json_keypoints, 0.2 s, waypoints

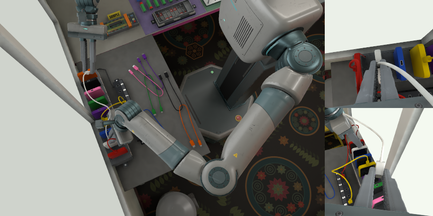R 687 -106 358, 40 66 -63, 86 -52 0, 16. L 724 139 203, 42 -1 -91, -2 -100 0, 7. Base. Camera 609 388 1226, -12 -27 -96, -91 42 0
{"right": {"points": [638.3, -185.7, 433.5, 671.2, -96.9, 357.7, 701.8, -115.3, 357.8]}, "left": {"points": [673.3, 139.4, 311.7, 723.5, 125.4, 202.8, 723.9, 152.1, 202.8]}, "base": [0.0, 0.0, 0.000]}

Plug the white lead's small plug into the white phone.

{"right": {"points": [638.0, -185.6, 433.4, 677.7, -100.9, 357.6, 694.8, -111.2, 357.7]}, "left": {"points": [672.5, 139.8, 306.1, 722.8, 129.1, 197.2, 723.1, 149.2, 197.2]}, "base": [0.0, 0.1, 0.000]}
